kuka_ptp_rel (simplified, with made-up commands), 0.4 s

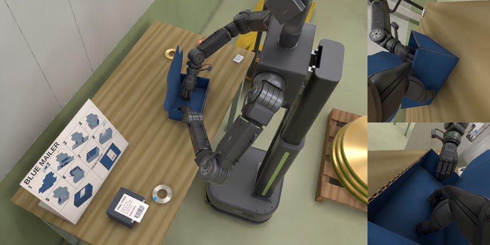R joints 42 39 -77 93 79 -46 -47, 416 -71 15, 1 0 -100, 4 100 0, 57, tips 12 6 105, 17 74 105, 4 77 105, -10 78 102, -23 79 90. L joints 22 48 -66 112 28 -31 -25, 403 94 26, 49 1 -87, -11 99 -5, 13, tips 12 -31 103, 17 -61 105, 4 -53 105, -10 -57 102, -23 -55 92. Torso joints 810. Base. Camera 113 932 1328, 18 -52 -83, -94 -33 1

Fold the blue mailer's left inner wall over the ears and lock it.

R: GRIP(62.8)
L: PTP_REL {A1 -0.32, A2 -1.30, A3 -0.07, A4 -1.12, A5 -0.81, A6 0.02, A7 0.04}
L: GRIP(14.6)
L: SET_thumb({thumb_x -1.2, thumb_y 4.0, thumb_z 0.2})
L: SET_index({index_x -0.1, index_y 0.3, index_z -1.0})
L: SET_middle({middle_x 0.0, middle_y -2.3, middle_z -0.5})
L: SET_ring({ring_x 0.0, ring_y -2.1, ring_z 0.0})
L: SET_little({little_x 0.1, little_y -3.2, little_z 0.0})
